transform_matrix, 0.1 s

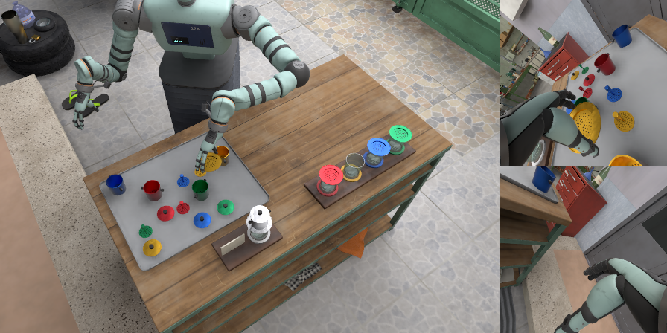R 425 -367 794, 0 0 -100, 94 -33 0, 81, tips 13 -10 103, 18 89 104, 3 90 105. L 605 154 866, -2 1 -100, -93 36 3, 80, tips 4 -13 106, 18 -110 90, 3 -101 104. Base. Camera 1384 381 1961, -57 -6 -82, -11 99 0
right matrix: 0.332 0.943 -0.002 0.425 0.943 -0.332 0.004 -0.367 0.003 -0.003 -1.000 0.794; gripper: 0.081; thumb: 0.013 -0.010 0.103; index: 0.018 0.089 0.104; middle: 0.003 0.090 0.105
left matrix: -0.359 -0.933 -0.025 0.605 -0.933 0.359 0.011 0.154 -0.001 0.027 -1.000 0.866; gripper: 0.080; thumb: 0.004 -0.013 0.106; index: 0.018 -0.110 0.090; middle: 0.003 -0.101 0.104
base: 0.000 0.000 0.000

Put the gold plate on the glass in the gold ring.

right matrix: 0.333 0.943 -0.002 0.425 0.943 -0.333 0.003 -0.367 0.002 -0.003 -1.000 0.794
left matrix: -0.196 -0.980 -0.035 0.598 -0.981 0.196 0.003 0.223 0.004 0.035 -0.999 0.870; gripper: 0.065; thumb: 0.004 -0.021 0.106; index: 0.018 -0.109 0.090; middle: 0.003 -0.094 0.106
